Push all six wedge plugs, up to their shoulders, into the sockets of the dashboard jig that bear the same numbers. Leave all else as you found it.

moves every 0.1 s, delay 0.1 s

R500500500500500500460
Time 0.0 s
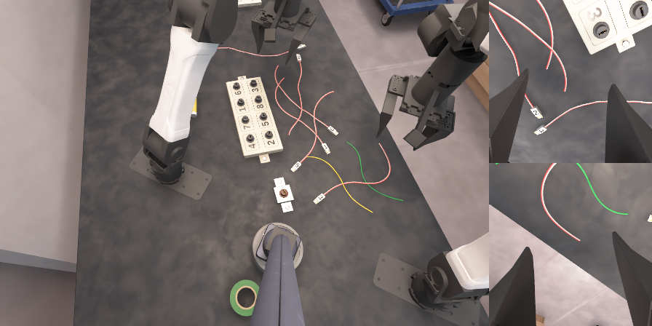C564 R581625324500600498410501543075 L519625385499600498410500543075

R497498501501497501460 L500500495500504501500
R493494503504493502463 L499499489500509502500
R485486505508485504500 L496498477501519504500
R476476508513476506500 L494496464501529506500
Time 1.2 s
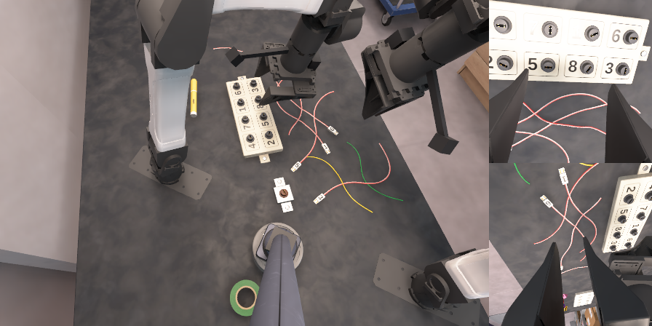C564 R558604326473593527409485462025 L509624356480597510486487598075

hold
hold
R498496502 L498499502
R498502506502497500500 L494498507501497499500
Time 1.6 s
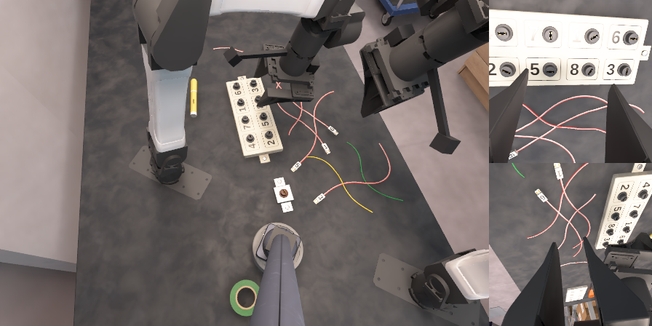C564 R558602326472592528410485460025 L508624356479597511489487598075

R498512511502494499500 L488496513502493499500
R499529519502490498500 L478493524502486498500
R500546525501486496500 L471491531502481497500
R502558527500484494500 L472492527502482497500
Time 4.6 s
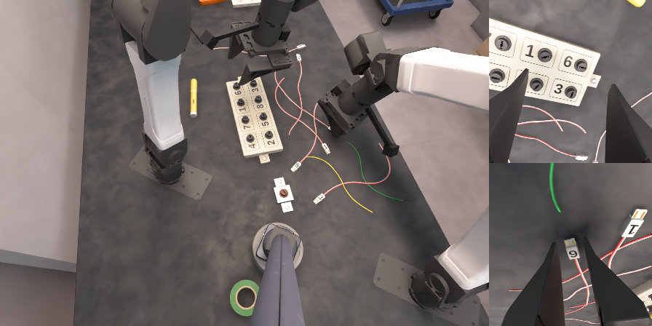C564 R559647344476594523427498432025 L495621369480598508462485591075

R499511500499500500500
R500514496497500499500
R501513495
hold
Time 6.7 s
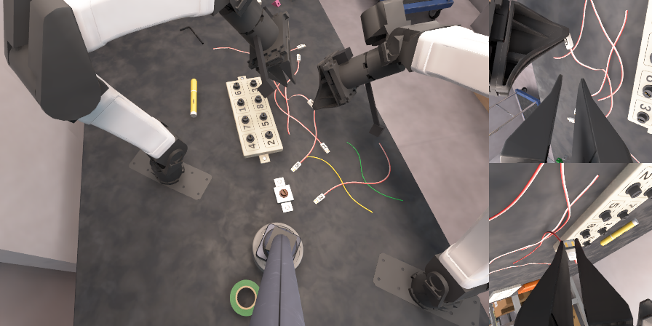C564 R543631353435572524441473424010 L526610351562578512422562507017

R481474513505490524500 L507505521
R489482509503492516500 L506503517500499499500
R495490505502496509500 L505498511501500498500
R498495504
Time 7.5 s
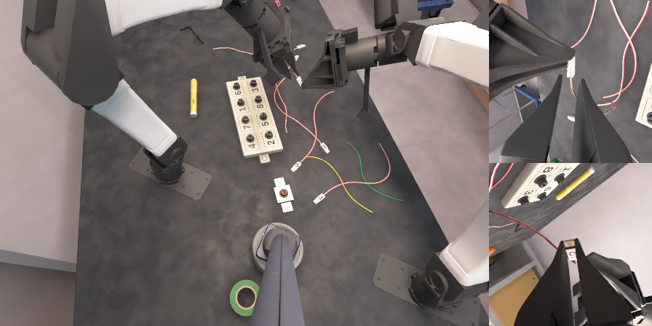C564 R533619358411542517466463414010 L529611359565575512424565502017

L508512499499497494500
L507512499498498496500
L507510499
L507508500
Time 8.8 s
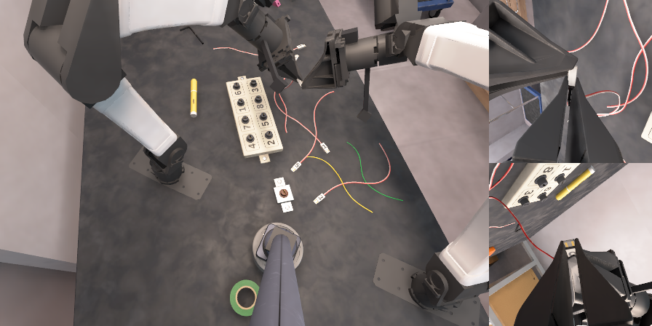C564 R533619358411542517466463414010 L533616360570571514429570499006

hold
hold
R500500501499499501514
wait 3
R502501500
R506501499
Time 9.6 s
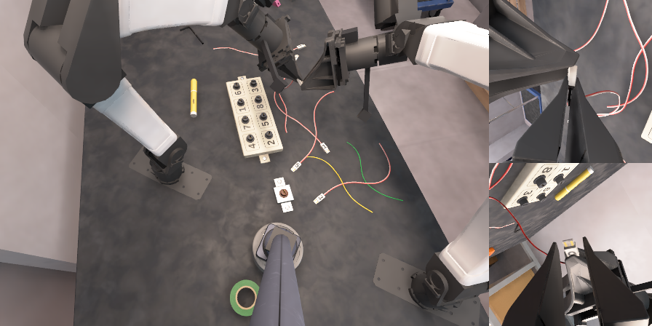C564 R533619358411542517466463414024 L533616360570571514429570499006

R512502495499501500500 L500504500499500501500
R518503488496501499500 L497506503500499503500
R517505478490504497500 L489510511502495509500
R509506470483507494500 L478515522505490517500
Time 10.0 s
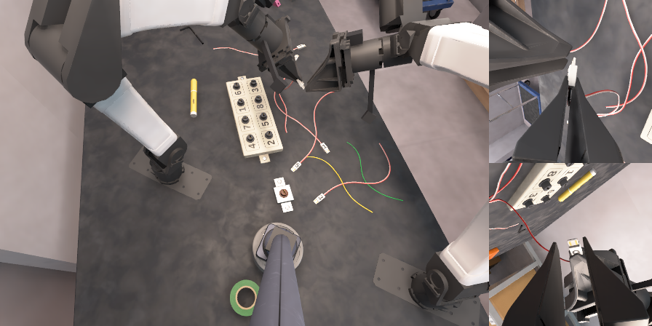C564 R537620357411543517465461415024 L532617361569571514428569498006

R498508463476511491500 L466517532507487524500
R490510460471516487500 L455515537509485528500
R484512457468518485500 L448512535508486531500
R484513455468520483500 L443508530508487532500
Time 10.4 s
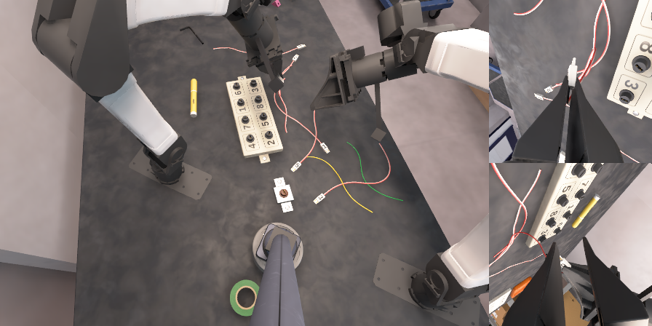C564 R538624344419557514449443435024 L520624370542586529412547490006

R488512455471523482500 L448506524506490529500
R491509454474525481500 L456506517504492523500
R494504455478528480500 L469511511502495516500
R496501456482530479500 L482518506501498510500
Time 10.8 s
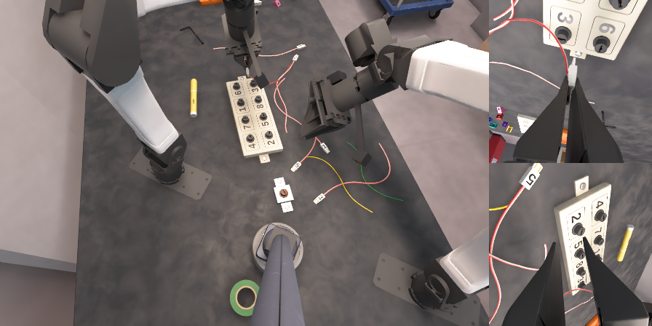C564 R532629330436576508425439474024 L502627379506591540403515480006

R500500458486532479500 L491523502
R505503461489534479500 L493522499
R510508464492535478500 L495516498499500502500
R514515467495534477500
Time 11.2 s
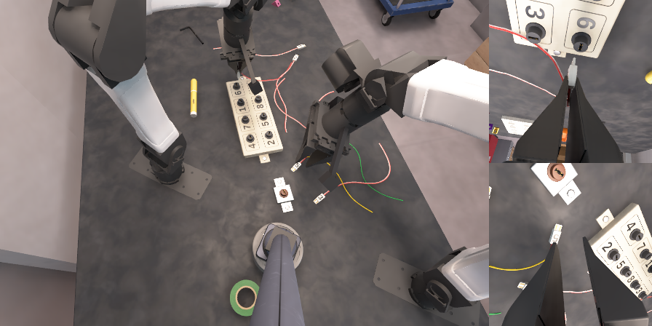C564 R531630312466593510410465527024 L496633381495591542403505477006

R518519471498533476500
R522522476502531476500
R522520481504525479500
R519514487505517484500
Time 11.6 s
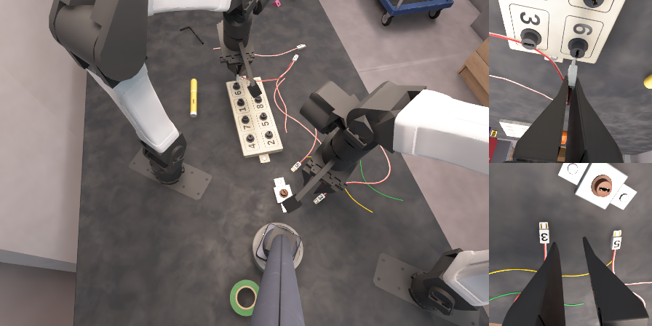C564 R537637301502599514425493566024 L496635381495591542403505477006

R513508492504510490500
R508505496
R504504497500502497500
hold
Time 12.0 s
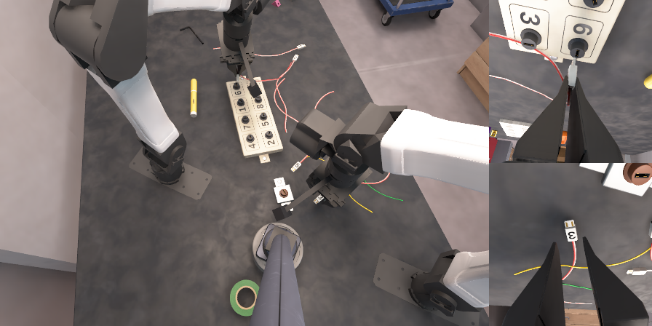C564 R541641298518597517436498577024 L496635381495591542403505477006

R503502498
L497506500500499502500
L496510501
L495513501500498502500
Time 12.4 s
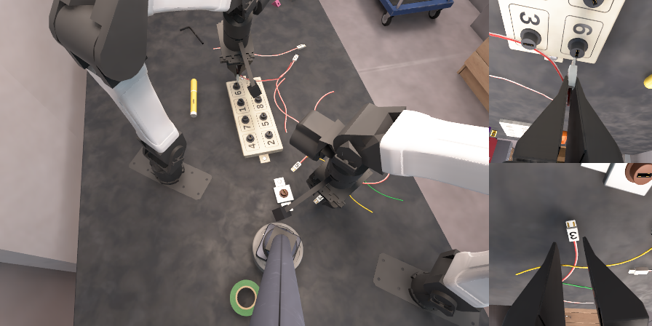C564 R542641298519597517437499578024 L496635381494591542403505477006

L497513500
L498510500
L498507500
hold
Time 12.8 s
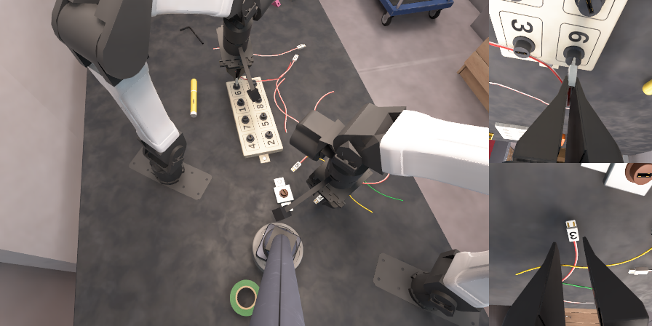C564 R542641298519597517437499578024 L495638381493591542403503476006

hold
L497506501500499501500
L496506503501499502500
L496505505
L497505504502499502500
L496507500505499503500
L495509494507499504500
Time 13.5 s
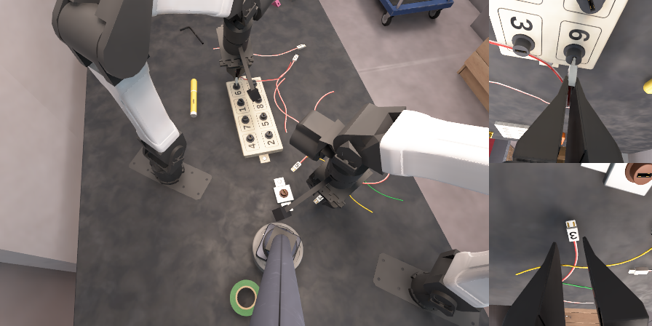C564 R542641298519597517437499578024 L495638382492590543403503476006

L492513486507500506500
L490518479504501508500
L489519479
L488519480
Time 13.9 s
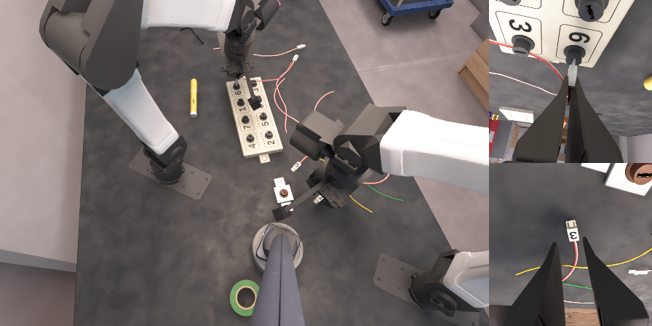C564 R542641298519597517437499578024 L495638381491584553403504476006

hold
hold
L484527472487501507500
L481534464483502509500
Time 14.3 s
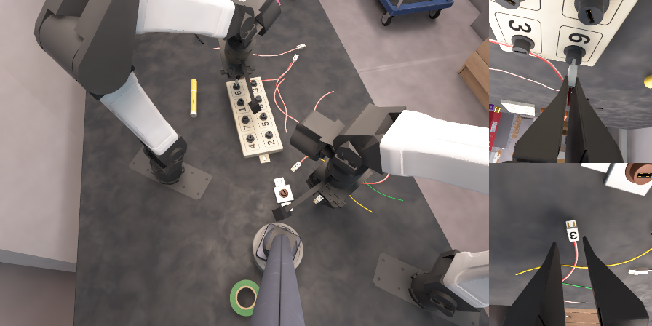C564 R542641298519597517437499578024 L495638380490581557403504477006

L478536460481502510500
L476538456479502511500
L474538454477503512500
L472538451476503513500
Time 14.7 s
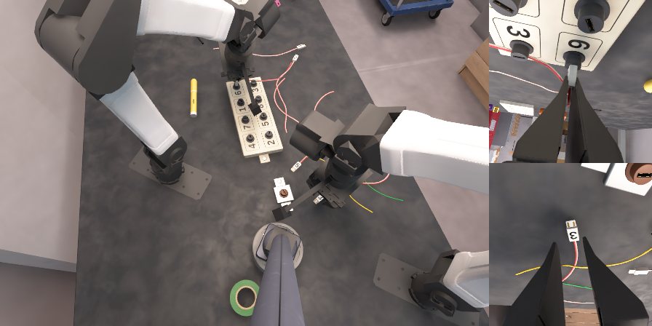C564 R542641298519597517437499578024 L495640380490581557403505476006

L471539448474503513500
L469540446473503514500
L468541444472503514500
L468542443
hold
hold
L481526466483502509500
L494511488494501504500
L500500500501500500500
L505492507505499498500
L506490509505499497500
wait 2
R502509500499502499500 L505494506504500498514
R501516500498503499500 L503496504502500499500
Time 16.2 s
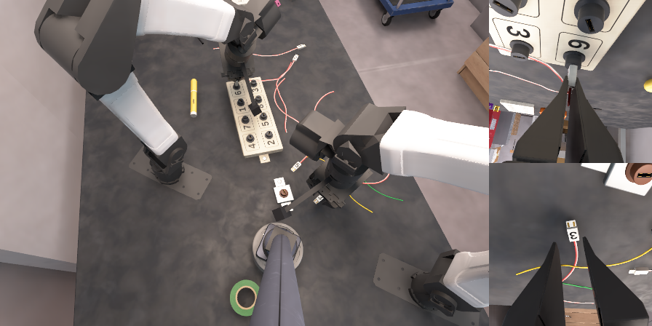C564 R542641298519597517437499578024 L496639381490580559403505476008

R501519499498503499500 L501498502501499499500
R501518499499503499500 L500499499500499500500
R502514499 L501495497500500500500
R502511499499501499500 L502489494
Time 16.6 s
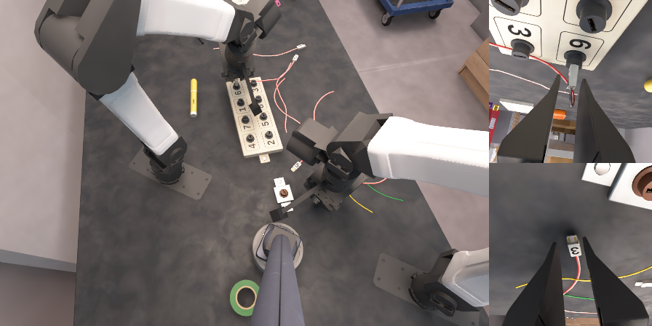C564 R542647298520597516440500580024 L496639380489580559403505475020

R502510499 L504479491
R502510499 L506470488
R502508499499500499500 L506461487
L505457487
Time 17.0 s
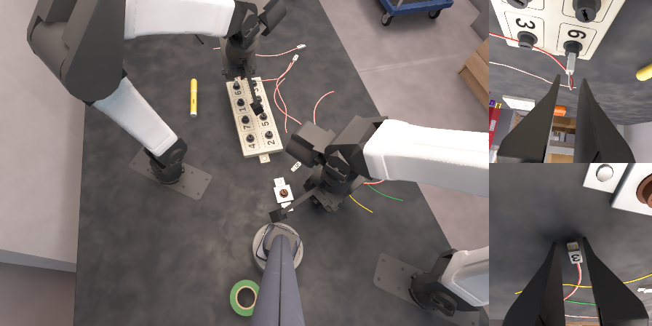C564 R542648298521597516440500580024 L496634377489581558403504476020

L503462490502499499500
L501471493
L499482496
L500489499
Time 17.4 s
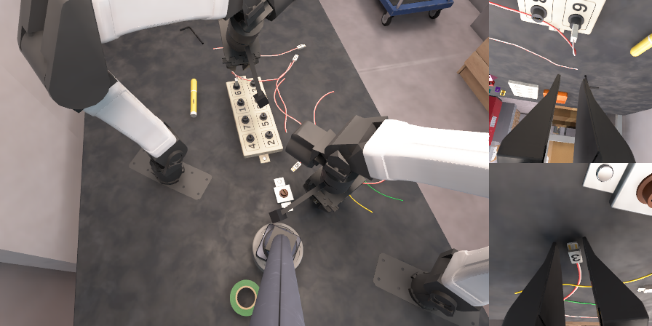C564 R542648298521597516440500580024 L498621372489580558403505475020

hold
hold
R502508499499500499476 L503495498499502498497
L505495495496504498500
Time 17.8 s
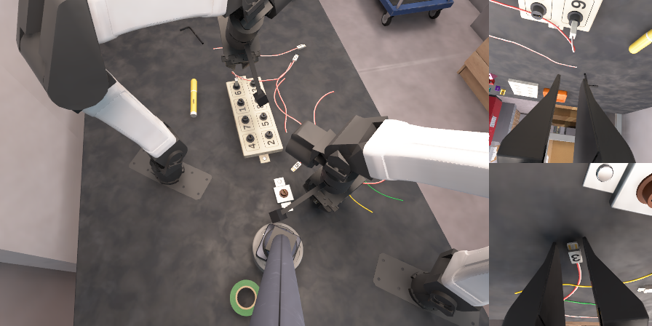C564 R542648298521597516440500580024 L497619372489581558403505475020

L508495490492508497500
R504507497 L511495486488512497500
R504505497 L512495483485515496500
R504500498 L513494482484516495500
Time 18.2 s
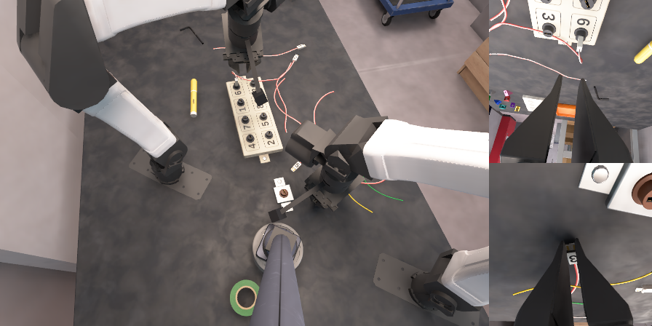C564 R541648298520597516439499580010 L500618368497586551401506484017

R503490498 L513492481484516494500
R501478500499499500500 L514490481484516493500
R497462504501497504500 L513488481485517492500
R495450506502493508500 L513486481486517491500
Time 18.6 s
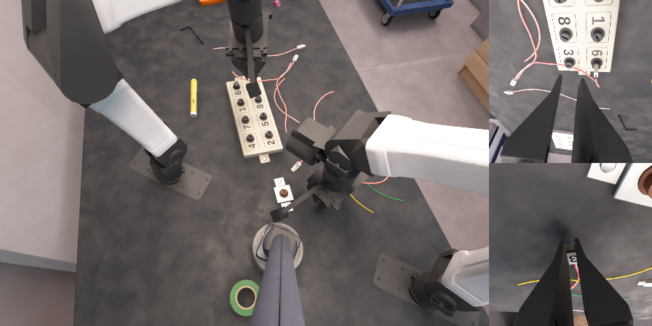C564 R542646298522596514439502579010 L505616361513594530401513504017

R497440506503487512500 L513483482486516490500
R499435506504483514500 L513481482487516489500
R501431505506481514500 L512480483488516488500
R502429504508480513500 L512478483488516487500
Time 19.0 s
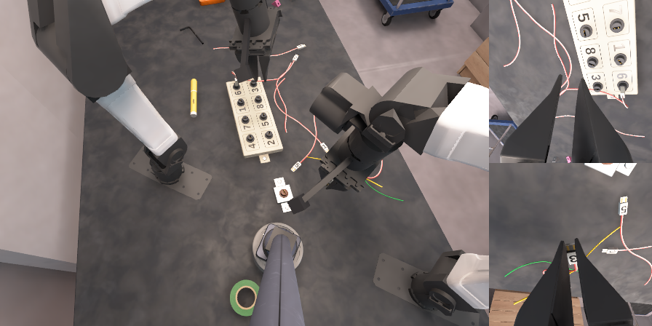C564 R541625300506598520428491569010 L510610353530595507406528522017

R503429503510481511500 L512476484489515486500
R502430504511482510500 L513475485489515485500
R501438507513482509500 L512473486490514483500
R499448513514481509500 L512471487491513482500
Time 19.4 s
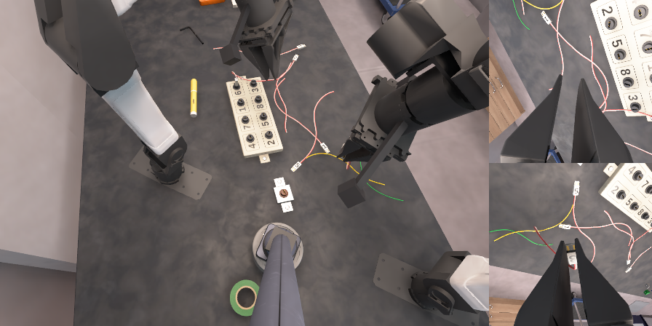C564 R541599302485594530416472546010 L515601346546587485420548535017

R493469525517480507500 L511470489492512482500
R486487539520479506500 L511470491492511482500
R482503551523478505500 L512475495493509485500
R484513558525477503500 L513482500495506488500
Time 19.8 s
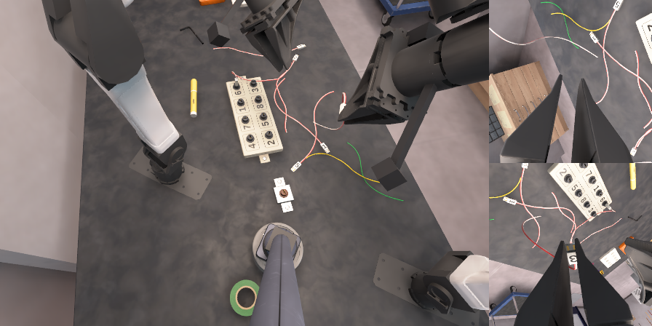C564 R538585311466584543411457515010 L519591341561572467440569540017

R488518560526478500500 L515491505496504493500
R493518556526480498500 L517498509497502497500
R496515544522485498500 L518502511497501500500
R499513530515489498500 L518503509
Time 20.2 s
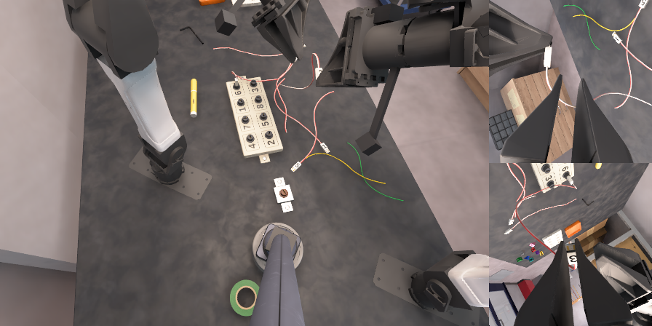C564 R533590336449563559414459469010 L525587343566563459449577538017

R500509517508494499500 L516503506498500500500
L512502504
L508500503
L505499502
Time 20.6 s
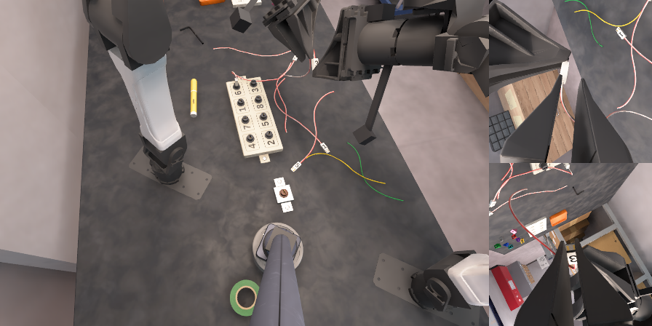C564 R533592341445557562416463460010 L529588345565563458449577537017

hold
hold
hold
hold
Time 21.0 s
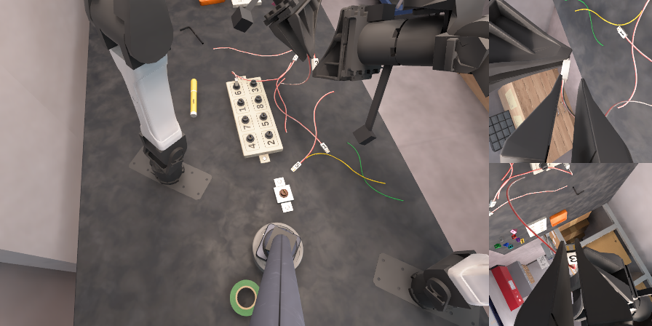C564 R533592341445557562416463460010 L530588345565563458449577537017

hold
hold
hold
hold
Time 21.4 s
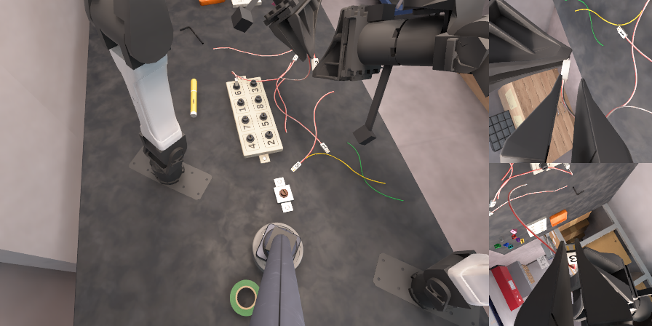C564 R533592341445557562416463460010 L530588345565563458449577537017

hold
hold
hold
hold
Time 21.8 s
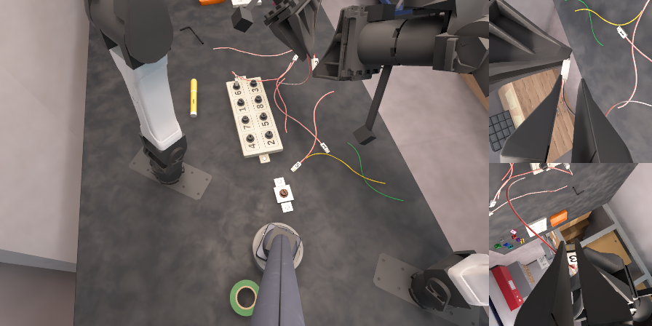C564 R533592341445557562416463460010 L530588345565563458449577537017

hold
hold
L505499498499503501500
L508500496500504503500
L509504496500504503500
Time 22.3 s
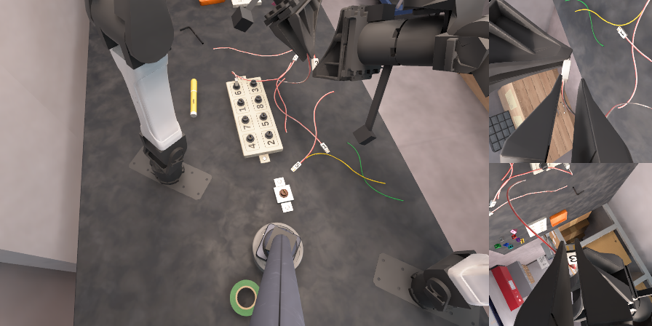C564 R533592341445557562416463460010 L530588345564563457449577537017

L509507497
L508508499
L508508499500500501500
L505508499
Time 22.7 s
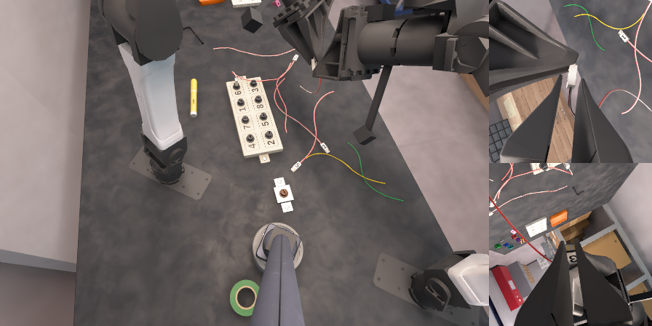C564 R533592341445557562416463460010 L533589344562565455449576539017

hold
L501506500499500502500
hold
hold
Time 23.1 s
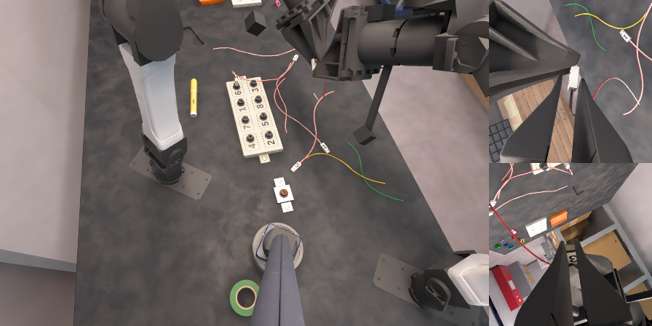C564 R533592341445557562416463460010 L534590344562565455449576539017

hold
hold
hold
hold
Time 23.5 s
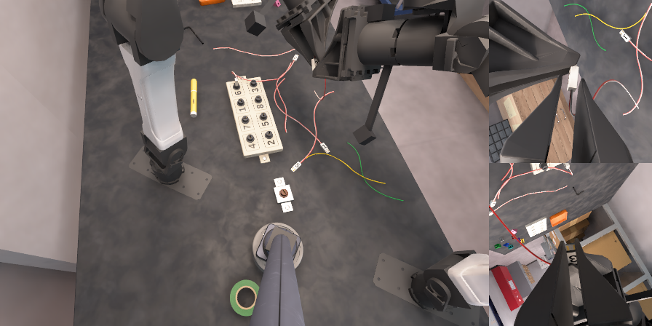C564 R533592341445557562416463460010 L534590344562565455449576539017

hold
hold
hold
hold
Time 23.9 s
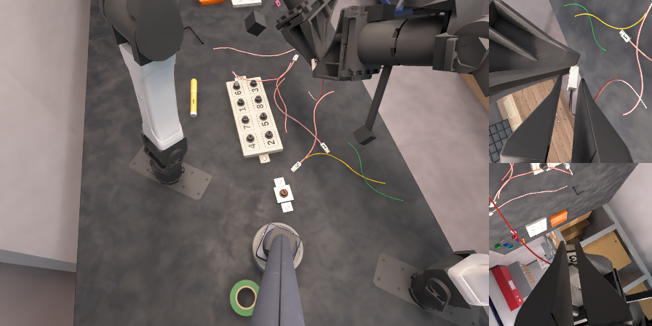C564 R533592341445557562416463460010 L534590344562565455449576539017

hold
hold
hold
hold
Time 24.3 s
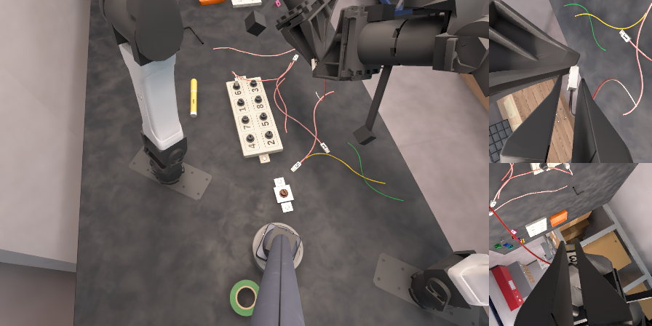C564 R533592341445557562416463460010 L534590344562565455449576539017

hold
hold
hold
hold
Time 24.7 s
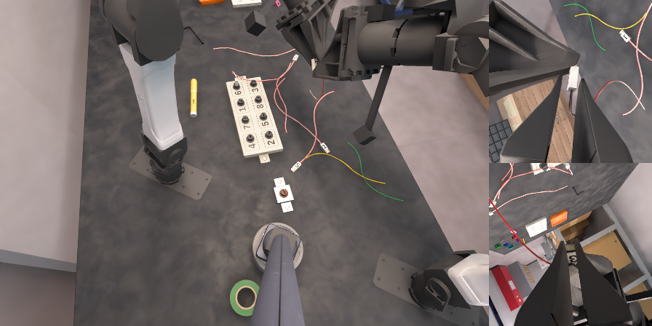C564 R533592341445557562416463460010 L534590344562565455449576539017

hold
hold
hold
hold
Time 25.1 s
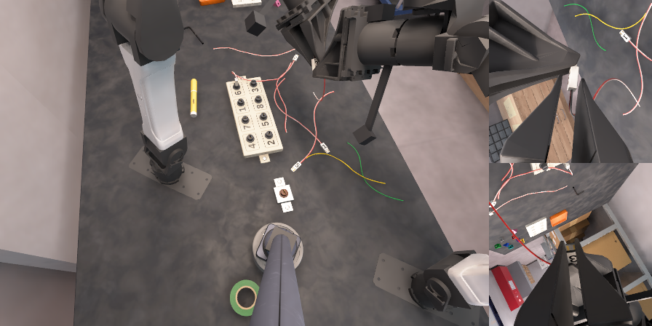C564 R533592341445557562416463460010 L534590344562565455449576539017

hold
hold
hold
hold
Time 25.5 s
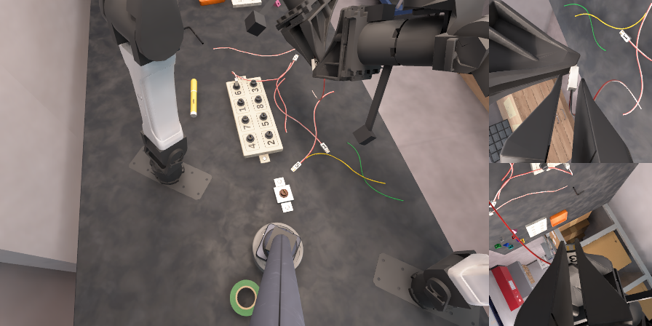C564 R533592341445557562416463460010 L534590344562565455449576539017

hold
hold
hold
hold
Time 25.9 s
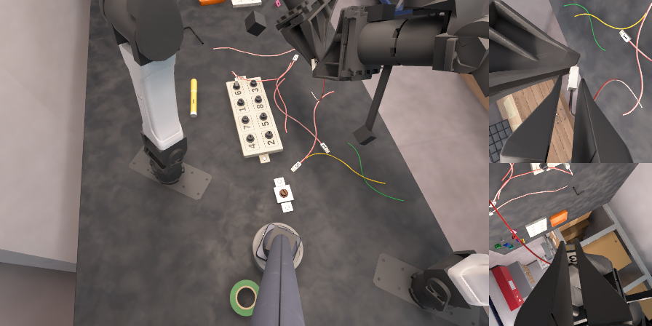C564 R533592341445557562416463460010 L534590344562565455449576539017

hold
hold
hold
hold
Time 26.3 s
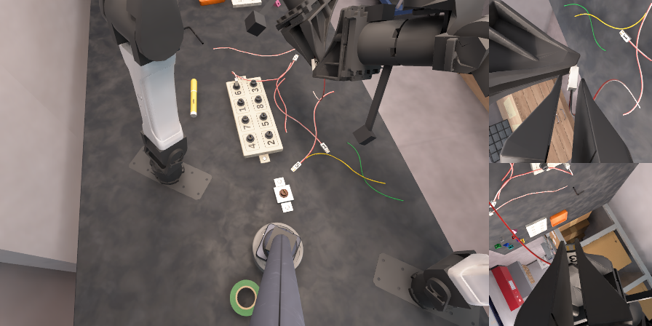C564 R533592341445557562416463460010 L534590344562565455449576539017

hold
hold
hold
hold
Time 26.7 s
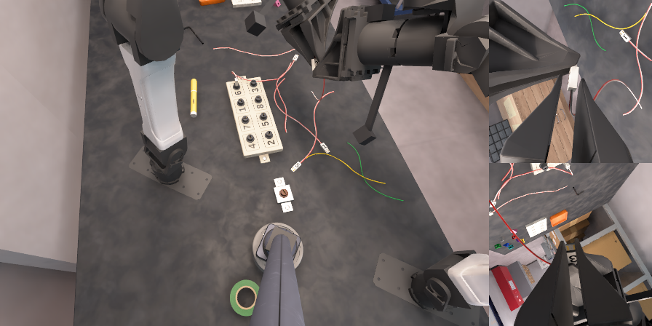C564 R533592341445557562416463460010 L534590344562565455449576539017

hold
hold
L501505501499500502483
hold
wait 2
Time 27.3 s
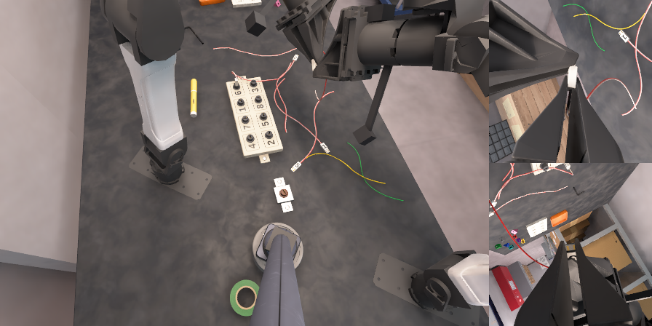C564 R533592341446557562416463460010 L534591344561565455448576539006

hold
hold
hold
hold
